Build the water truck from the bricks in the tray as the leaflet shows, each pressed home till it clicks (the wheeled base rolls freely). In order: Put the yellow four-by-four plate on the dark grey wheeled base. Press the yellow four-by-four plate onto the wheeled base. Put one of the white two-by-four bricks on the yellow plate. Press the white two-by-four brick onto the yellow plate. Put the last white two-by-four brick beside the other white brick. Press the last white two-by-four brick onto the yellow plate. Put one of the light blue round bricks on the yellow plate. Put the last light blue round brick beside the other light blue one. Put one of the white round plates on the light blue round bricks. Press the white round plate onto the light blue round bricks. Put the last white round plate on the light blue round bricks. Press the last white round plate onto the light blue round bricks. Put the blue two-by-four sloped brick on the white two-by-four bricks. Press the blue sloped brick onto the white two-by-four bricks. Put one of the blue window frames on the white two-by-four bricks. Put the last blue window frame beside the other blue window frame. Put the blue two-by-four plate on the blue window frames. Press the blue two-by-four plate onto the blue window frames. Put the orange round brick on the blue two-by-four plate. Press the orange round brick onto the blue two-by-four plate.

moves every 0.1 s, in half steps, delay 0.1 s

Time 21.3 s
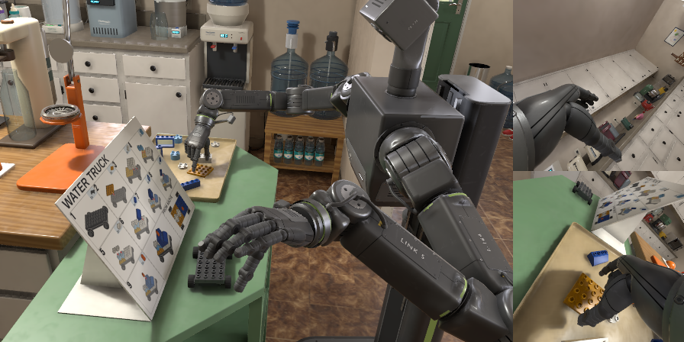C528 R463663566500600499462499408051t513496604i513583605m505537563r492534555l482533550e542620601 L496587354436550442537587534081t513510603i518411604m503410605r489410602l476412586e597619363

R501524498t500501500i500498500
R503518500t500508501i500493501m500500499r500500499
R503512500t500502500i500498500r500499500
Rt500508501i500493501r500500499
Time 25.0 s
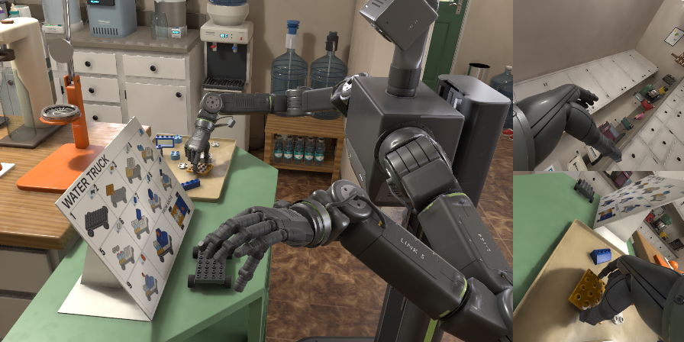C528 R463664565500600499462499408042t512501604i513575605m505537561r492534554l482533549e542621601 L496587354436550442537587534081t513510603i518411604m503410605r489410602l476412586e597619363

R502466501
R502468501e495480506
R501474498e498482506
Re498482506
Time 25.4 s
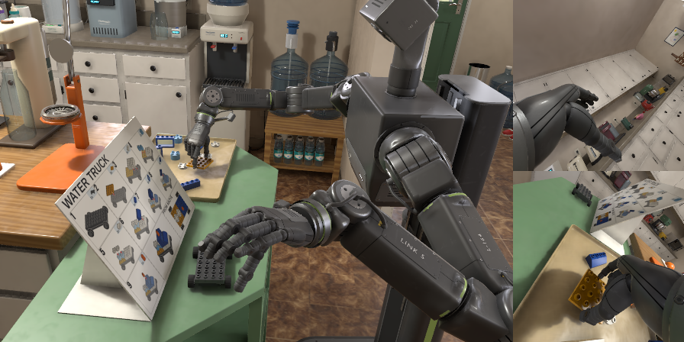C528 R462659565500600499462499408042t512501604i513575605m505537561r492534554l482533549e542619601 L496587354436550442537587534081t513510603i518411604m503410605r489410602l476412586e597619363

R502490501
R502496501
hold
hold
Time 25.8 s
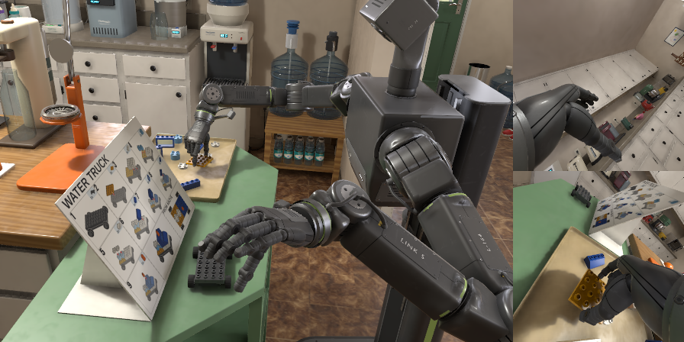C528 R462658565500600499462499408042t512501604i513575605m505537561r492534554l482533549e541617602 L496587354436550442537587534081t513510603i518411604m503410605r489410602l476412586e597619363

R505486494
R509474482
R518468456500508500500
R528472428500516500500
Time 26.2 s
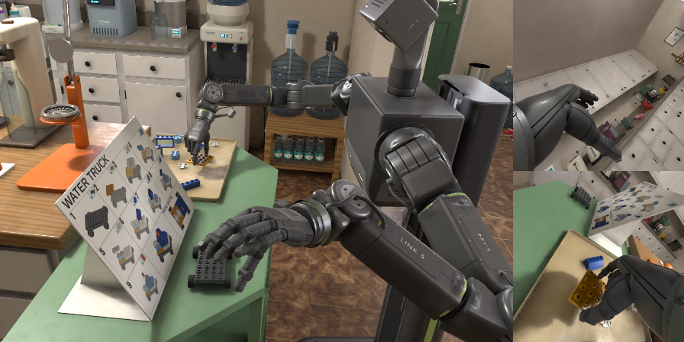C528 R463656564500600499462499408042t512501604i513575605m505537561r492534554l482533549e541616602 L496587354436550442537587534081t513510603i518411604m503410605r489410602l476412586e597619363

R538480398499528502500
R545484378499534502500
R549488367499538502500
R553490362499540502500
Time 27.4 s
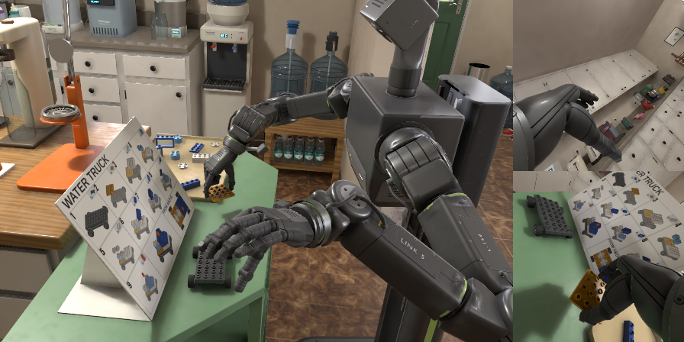C528 R482651502499600501416500445042t512501604i513575605m505537561r492534554l482533549e527623588 L496587353436550442537587534081t513510603i518411604m503410605r489410602l476412586e597619363

R514492354500542503500e370348350
R505494358502542501500e392336332
R500494362502542501500e421348311
R496492361502542501500e455370302
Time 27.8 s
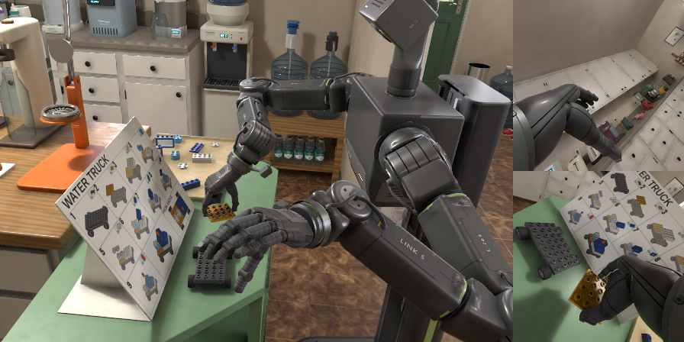C528 R484650478499600502406500465042t512501604i513575605m505537561r492534554l482533549e506604565 L496587353436550442537587534081t513510603i518411604m503410605r489410602l476412586e597619363

R494492360500542503500e483398298
R496492361500542503500e507424304
R497494369500536503500e522454323
R500500384499528502500e530480349
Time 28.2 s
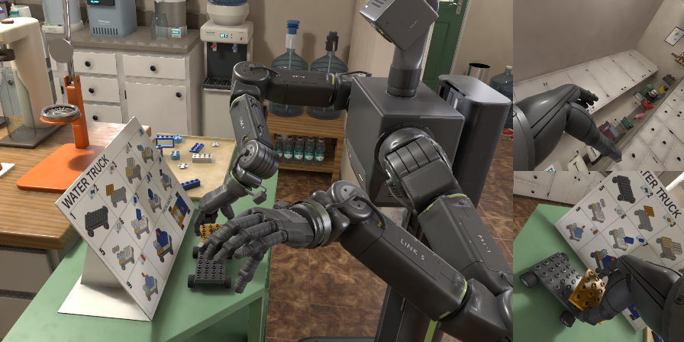C528 R483650458499600503401500485042t512501604i513575605m505537561r492534554l482533549e500586534 L496587353436550442537587534081t513510603i518411604m503410605r489410602l476412586e597619363

R502506408499516502500
R503512434
R502514461
R503514482
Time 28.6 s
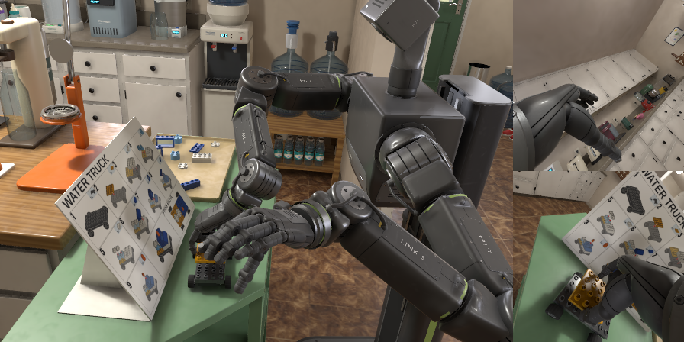C528 R482651441499600504400499497042t512501604i513575605m505537561r492534554l482533549e504584514 L496587353436550442537587534081t513510603i518411604m503410605r489410602l476412586e597619363

hold
hold
R502500501
hold
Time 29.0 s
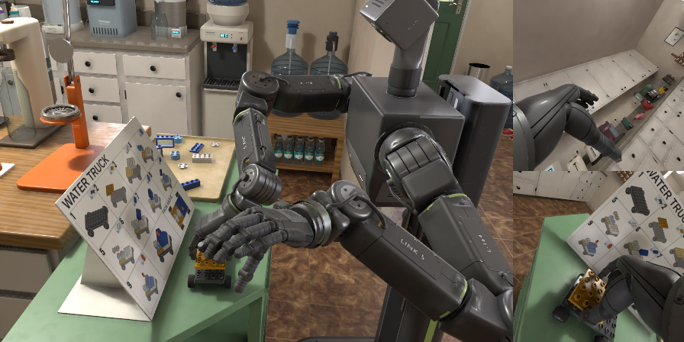C528 R483652439499600504400499497042t512501604i513575605m505537561r492534554l482533549e505585511 L496587353436550442537587534081t513510603i518411604m503410605r489410602l476412586e597619363

hold
R500504503500502500500
R499510504
R499518504501502498500
R499522502503500500500e501526496
R500522503e500528493
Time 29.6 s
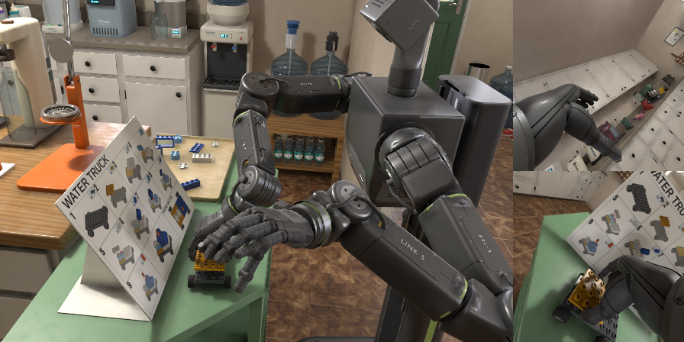C528 R482654439499600504400499498042t512501604i513575605m505537561r492534554l482533549e505587511 L496587353436550442537587534081t513510603i518411604m503410605r489410602l476412586e597619363

R502520501e500526500
R502514501500500500500
R503510502
hold
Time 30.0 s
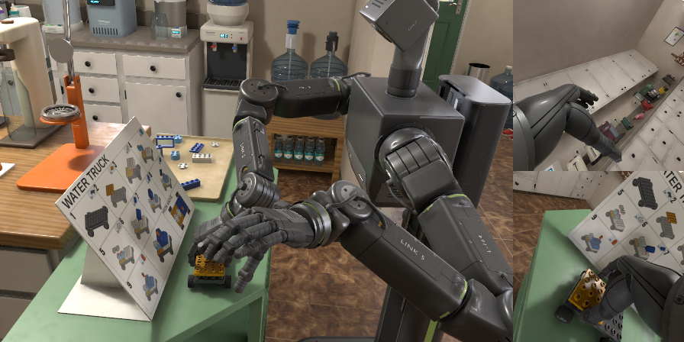C528 R482657439499600505400499498042t512501604i513575605m505537561r492534554l482533549e505590511 L496587353436550442537587534081t513510603i518411604m503410605r489410602l476412586e597619363

hold
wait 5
R500500503
R499502504
R499504504
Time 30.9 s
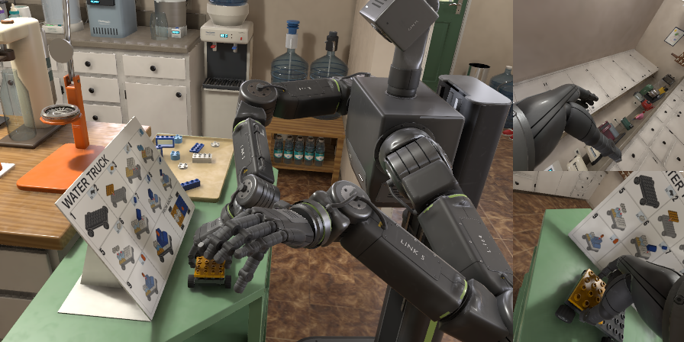C528 R482658439499600505400499498042t512501604i513575605m505537561r492534554l482533549e505591511 L496587353436550442537587534081t513510603i518411604m503410605r489410602l476412586e597619363

R499506504
R502504504
R505504504
hold
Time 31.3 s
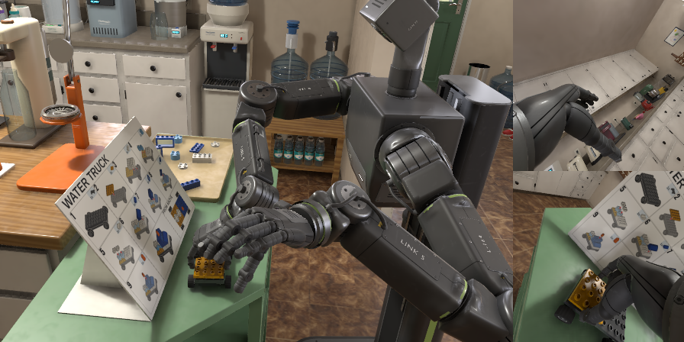C528 R482659440499600505400499498042t512501604i513575605m505537561r492534554l482533549e505592511 L496587353436550442537587534081t513510603i518411604m503410605r489410602l476412586e597619363

R502500501
hold
hold
hold
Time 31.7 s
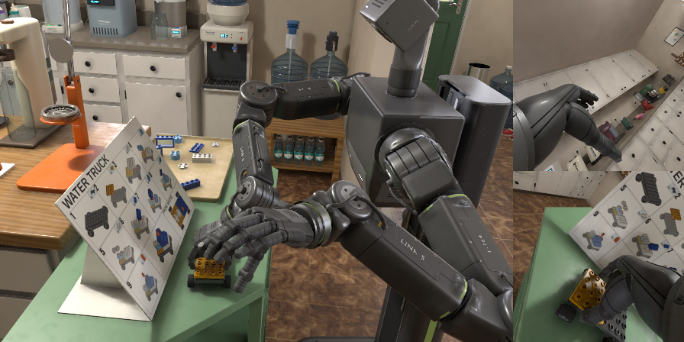C528 R482660440499600505400499498042t512501604i513575605m505537561r492534554l482533549e505592511 L496587353436550442537587534081t513510603i518411604m503410605r489410602l476412586e597619363

hold
hold
R503496502
R503492502
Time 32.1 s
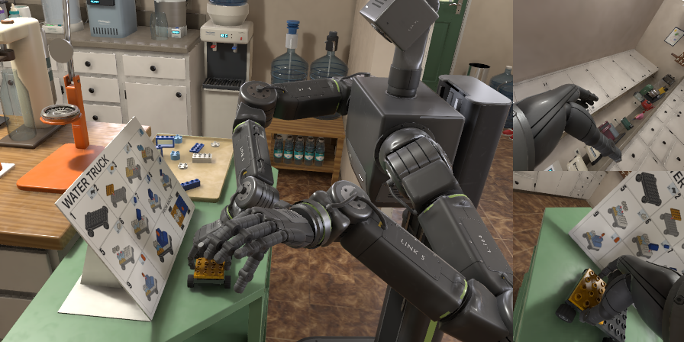C528 R482659439499600505400499498042t512501604i513575605m505537561r492534554l482533549e505592511 L496587353436550442537587534081t513510603i518411604m503410605r489410602l476412586e597619363

R503490502
R502488501
hold
hold
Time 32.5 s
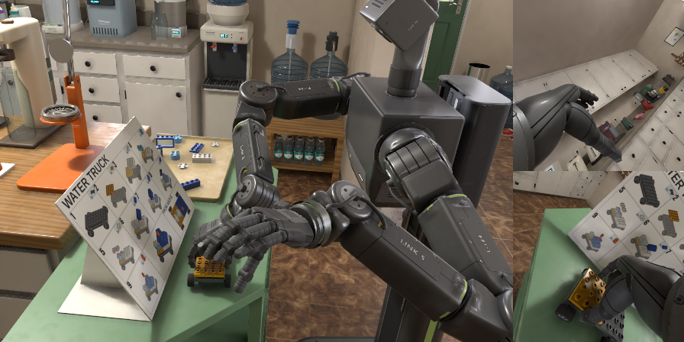C528 R482658439499600505400499498042t512501604i513575605m505537561r492534554l482533549e505591511 L496587353436550442537587534081t513510603i518411604m503410605r489410602l476412586e597619363

R502496504
hold
hold
hold
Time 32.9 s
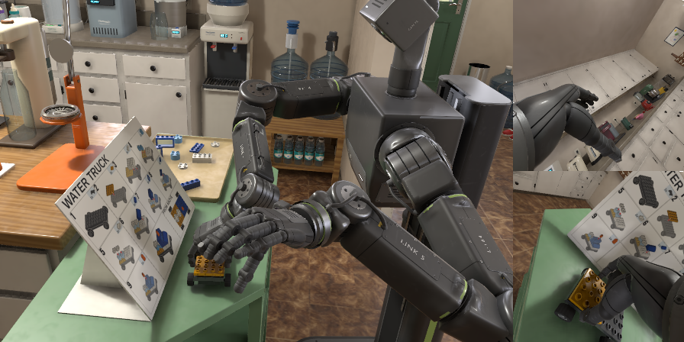C528 R482658440499600505400499498042t512501604i513575605m505537561r492534554l482533549e505591511 L496587353436550442537587534081t513510603i518411604m503410605r489410602l476412586e597619363

R502498501
hold
hold
hold
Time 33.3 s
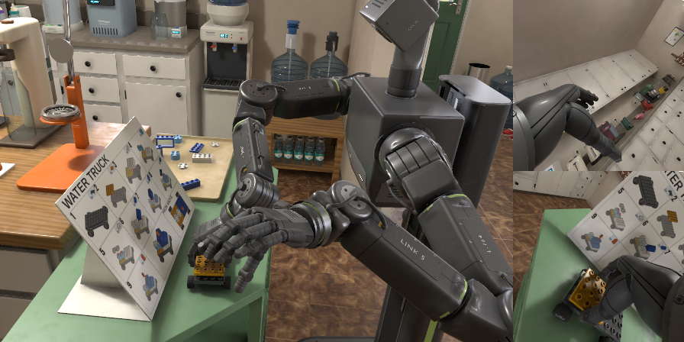C528 R482658440499600505400499498042t512501604i513575605m505537561r492534554l482533549e505591511 L496587353436550442537587534081t513510603i518411604m503410605r489410602l476412586e597619363

R501500498504502501500e507494480
R501500496508502499500e512486471
R499498494508502499500
hold
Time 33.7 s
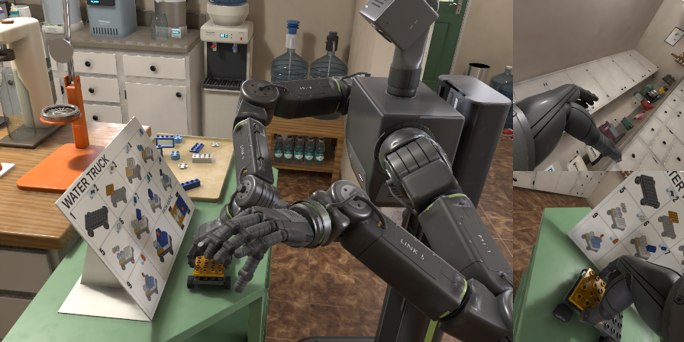C528 R482658439500600508400500499042t512501604i513575605m505537561r492534554l482533549e505590510 L496587353436550442537587534081t513510603i518411604m503410605r489410602l476412586e597619363

hold
hold
R503498502
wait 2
R503500502
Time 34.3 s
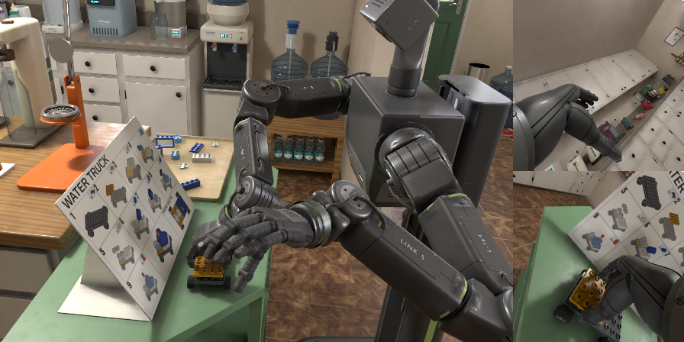C528 R482658439500600509400500499042t512501604i513575605m505537561r492534554l482533549e506589508 L496587353436550442537587534081t513510603i518411604m503410605r489410602l476412586e597619363

R503502502
R502504504
R502506504
R500506503
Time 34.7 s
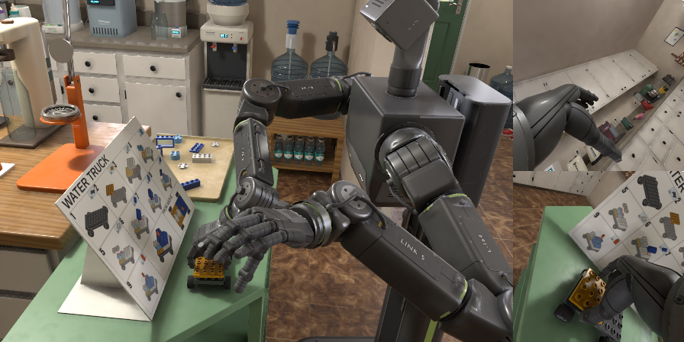C528 R482658439500600509400500499042t512501604i513575605m505537561r492534554l482533549e506589508 L496587353436550442537587534081t513510603i518411604m503410605r489410602l476412586e597619363

R500506503
R502504501
R504502501
hold
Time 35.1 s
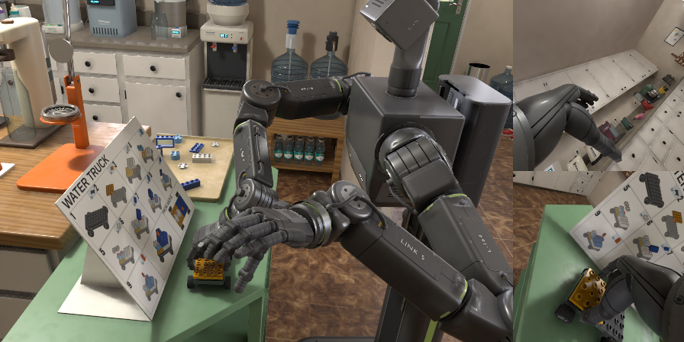C528 R482660439500600509400500499042t512501604i513575605m505537561r492534554l482533549e506590508 L496587353436550442537587534081t513510603i518411604m503410605r489410602l476412586e597619363

R503500502
hold
R500500503
hold
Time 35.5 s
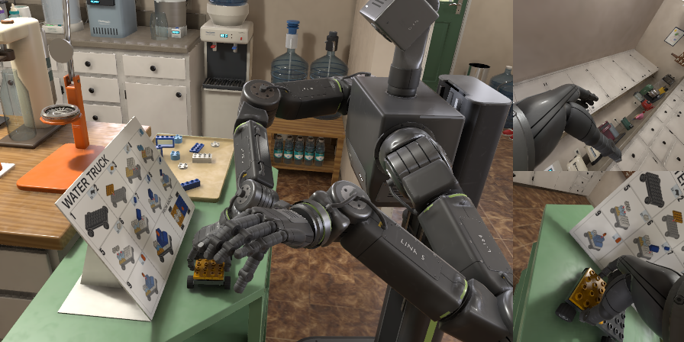C528 R482660439500600509400500499042t512501604i513575605m505537561r492534554l482533549e506590508 L496587353436550442537587534081t513510603i518411604m503410605r489410602l476412586e597619363

hold
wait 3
R500500503
hold
hold
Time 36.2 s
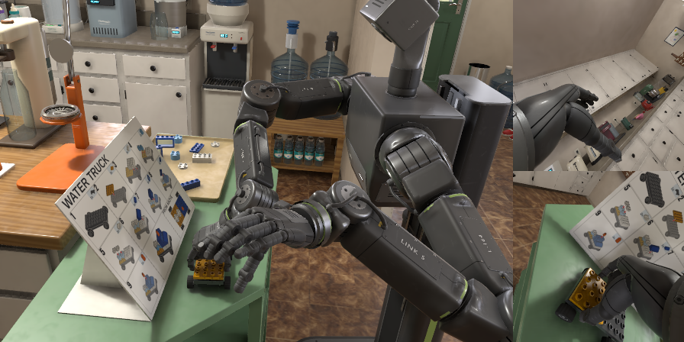C528 R482660439500600509400500499042t512501604i513574605m505537561r492534554l482533549e506590508 L496587353436550442537587534081t513510603i518411604m503410605r489410602l476412586e597619363

hold
hold
hold
R502496504
R502492504
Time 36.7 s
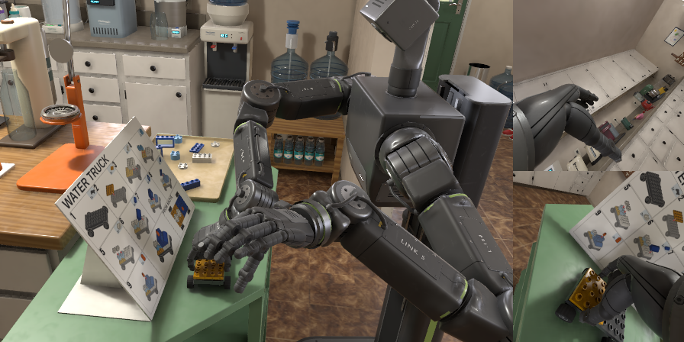C528 R482660439500600509400500499043t512500604i513574605m505537561r492534554l482533549e506590508 L496587353436550442537587534081t513510603i518411604m503410605r489410602l476412586e597619363

R502488504
R502488501
R502490501
hold
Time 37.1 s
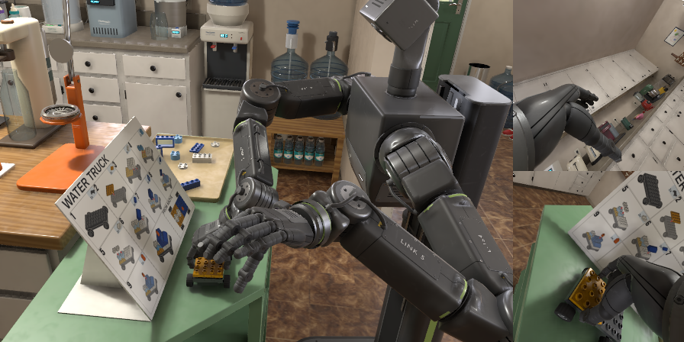C528 R481659439500600509400500499043t512500604i513574605m505537561r492534554l482533549e506590508 L496587353436550442537587534081t513510603i518411604m503410605r489410602l476412586e597619363

R503496502
hold
hold
hold
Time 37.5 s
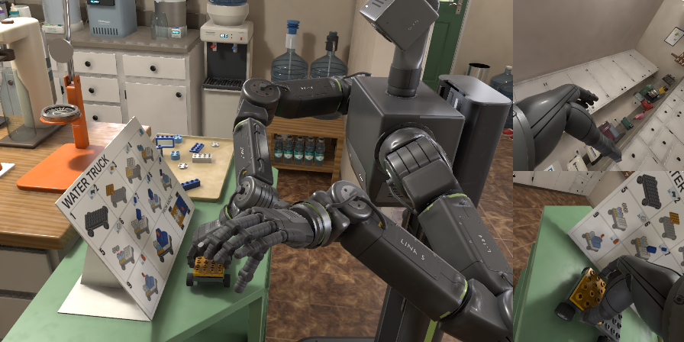C528 R482658439500600509400500499043t512500604i513574605m505537561r492534554l482533549e506589508 L496587353436550442537587534081t513510603i518411604m503410605r489410602l476412586e597619363

hold
hold
R502502501
R502506501
R502508501
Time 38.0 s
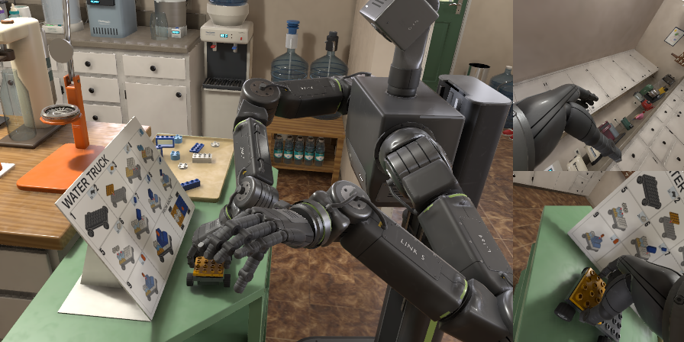C528 R482658439500600509400500499043t512501604i513574605m505537561r492534554l482533549e506590508 L496587353436550442537587534081t513510603i518411604m503410605r489410602l476412586e597619363

R502508501
hold
hold
hold
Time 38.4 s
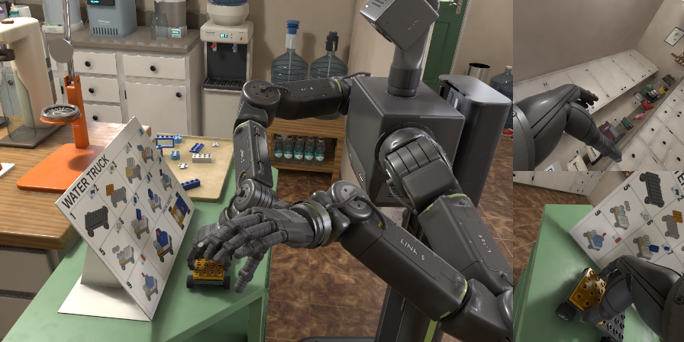C528 R481660439500600509400500499043t512501604i513574605m505537561r492534554l482533549e506591508 L496587353436550442537587534081t513510603i518411604m503410605r489410602l476412586e597619363

Rt500502500
Rt500501500i500499500
Rt500499500i500501500
Rt500498500i500502500
Rt500498500i500502500
Rt500497500i500503500
Ri500505500m500500501l500500501
Rt500499500r500500501
hold
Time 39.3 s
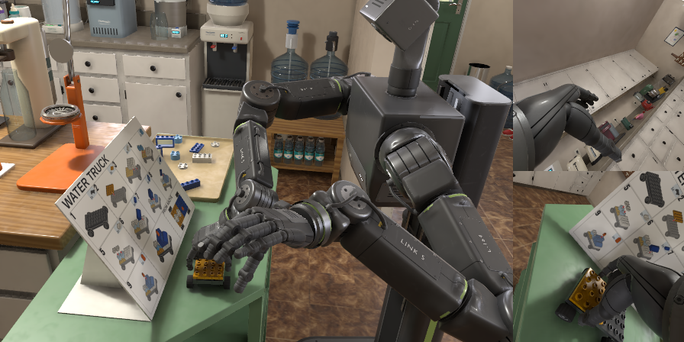C528 R481660439500600509400500499049t512497604i512580605m505537561r492534554l482533549e506591508 L496587353436550442537587534081t513510603i518411604m503410605r489410602l476412586e597619363

Rm500500501
hold
R502492504494500501500
R502482504490502500500e493500520
R504476505484502501500e488504529
R501476506484502501500e488506531
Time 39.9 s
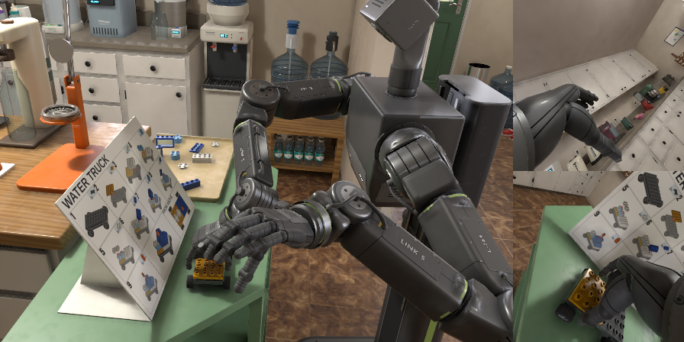C528 R482659439500600507400500499049t512497604i512581605m505537562r492534555l482533550e506590509 L496587353436550442537587534081t513510603i518411604m503410605r489410602l476412586e597619363

R502482504
R502490504493502500500
hold
Rt500504500i500497500
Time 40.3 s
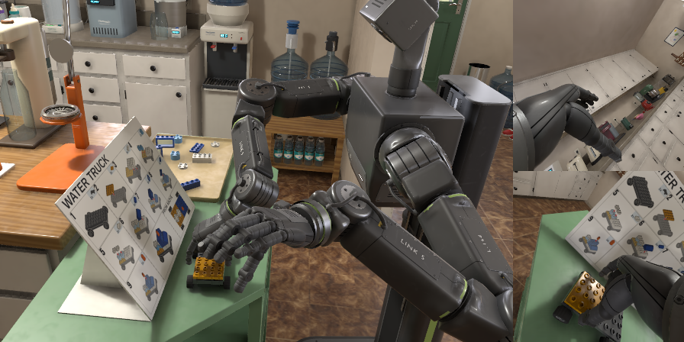C528 R481656439500600500400500500049t512497604i512581605m505537562r492534555l482533550e504591513 L496587353436550442537587534081t513510603i518411604m503410605r489410602l476412586e597619363

R502498501t500510500i500492500
Rt500513500i500488500
Rt500512500i500489500
Rt500512500i500489500
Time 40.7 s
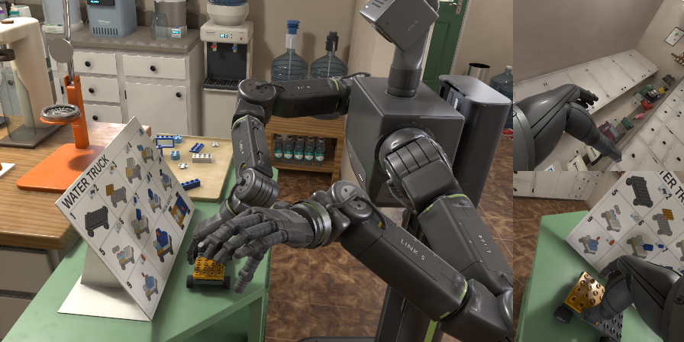C528 R481656439500600499400500501037t512505604i512574605m505537562r492534555l482533550e504591513 L496587353436550442537587534081t513510603i518411604m503410605r489410602l476412586e597619363

Rt500510500i500488500
Rt500509500i500495500
Rt500501500i500495500
Rt500502500
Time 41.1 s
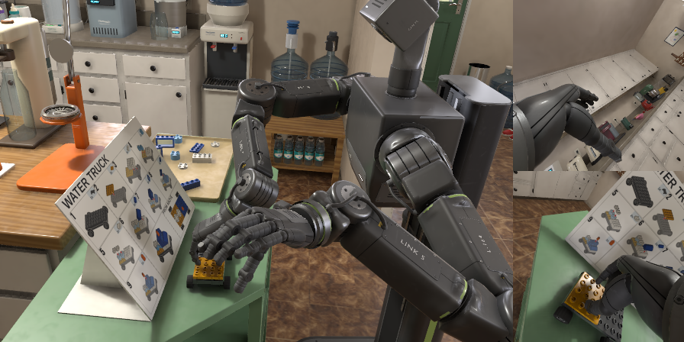C528 R481656439500600499400500501018t512518604i513561606m505537562r492534555l482533550e504591513 L496587353436550442537587534081t513510603i518411604m503410605r489410602l476412586e597619363

Rt501502499i501494499
Rt501512498i501486497m500500498r500500498l500500499
Rt500501500i500498500m500500501r500501500l501500500
Rt501507499i501494499m500500499r500500499l500500499
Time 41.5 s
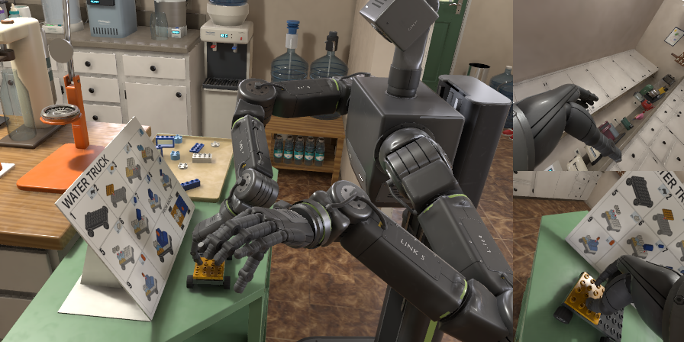C528 R481656439500600499400500501011t513522604i513555605m505537562r492534555l482533550e504591513 L496587353436550442537587534081t513510603i518411604m503410605r489410602l476412586e597619363

R502504504t499495501i499507501m500500501r500500501l500500501
R500512503t500497501
R500516503i499506501
R502518501e501522498
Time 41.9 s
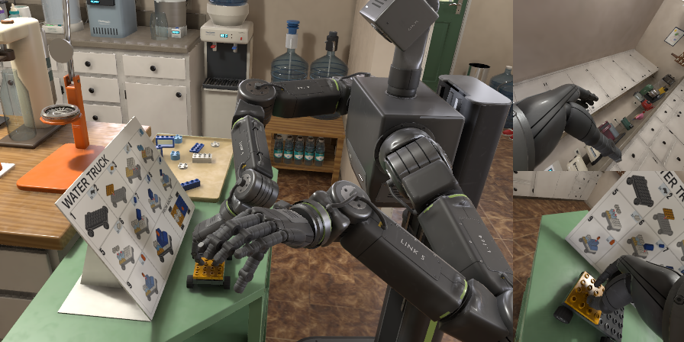C528 R481657439500600500400500501011t513523604i513555605m505537562r492534555l482533550e504591513 L496587353436550442537587534081t513510603i518411604m503410605r489410602l476412586e597619363

R503520502t500499500e501524498
R503524502e501528498
R500530503i500502500e502526497
R500534503i500503501e502528497
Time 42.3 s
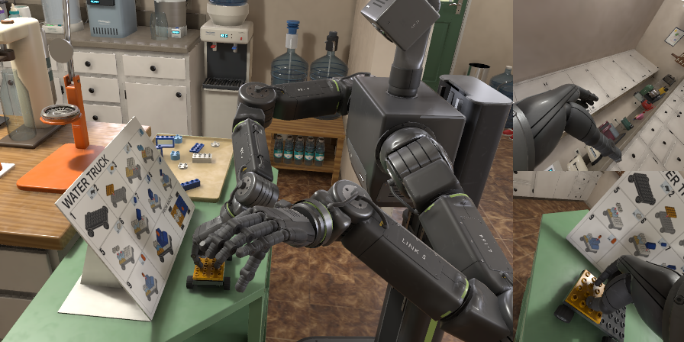C528 R482658439499600499400499501012t513522604i513557605m505537562r492534555l482533550e504594513 L496587353436550442537587534081t513510603i518411604m503410605r489410602l476412586e597619363

R500536503t500498501
Ri500502501
Rt500504500i500496500m500500499r500500499l501500499
R500530503t500507499i500494499m500500498r500500498
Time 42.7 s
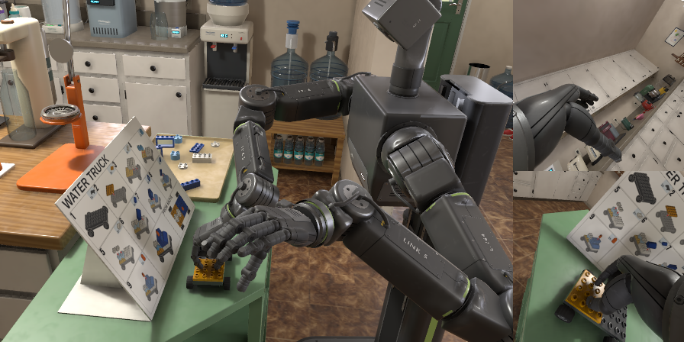C528 R482658439499600499400499501012t513522604i513557605m505537562r492534555l482533550e504595513 L497587354436550442537587534081t513510603i518411604m503410605r489410602l476412586e597619363

R500520503t500504499i500496499r500500499
R500506503t500499500i500501500m500500501e501492496
R500486503t500491501i500509501r500500501l500500501e499472494
R500466503t500489501i500511501e501460496
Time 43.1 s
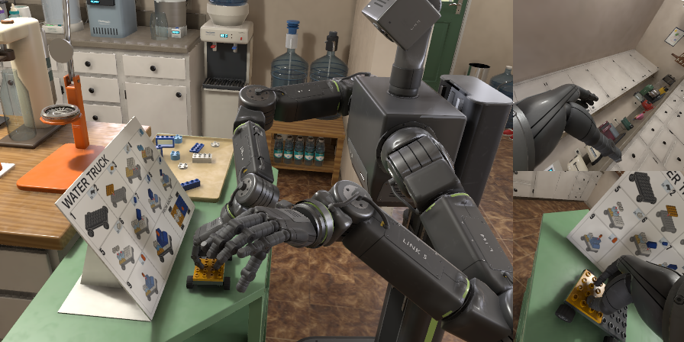C528 R482658439500600499400500501010t513523603i513555604m505537561r492534554l483533549e504595513 L496587353436550442537587534081t513510603i518411604m503410605r489410602l476412586e597619363

R500454503t500488501i500513501r500500501e501454498
R505454504e501462498
R505466504t500498500i500502500e502472501
R503480502t500501500i500498500
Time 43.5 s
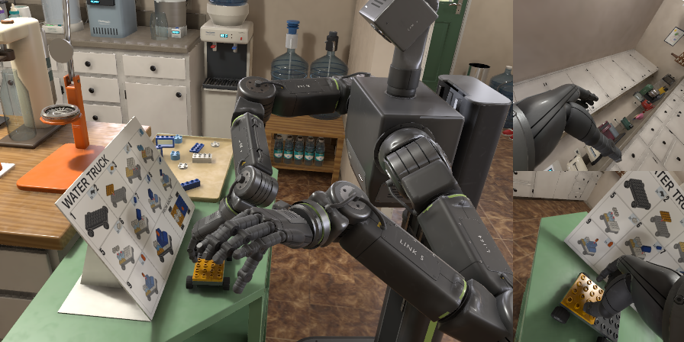C528 R481653439500600499400500501028t513512604i513568605m505537562r492534555l482533550e504589513 L496587353436550442537587534081t513510603i518411604m503410605r489410602l476412586e597619363

hold
hold
hold
hold
